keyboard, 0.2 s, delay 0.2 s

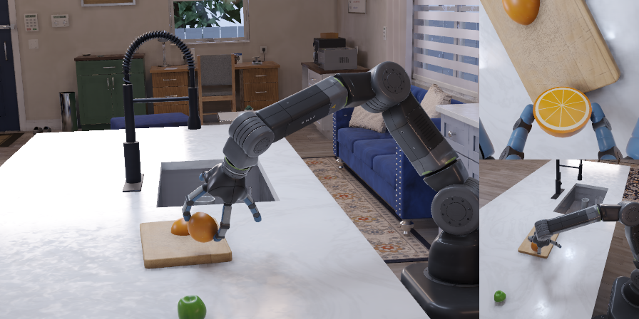R -84 476 1631, -39 82 41, 20 51 -84, 150, tips 0 -116 126, 115 0 128, 8 54 148, -51 0 148. Camera 576, -1 21 98, 100 4 0

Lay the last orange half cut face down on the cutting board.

> a11 f6 w7 k7 e5 x11
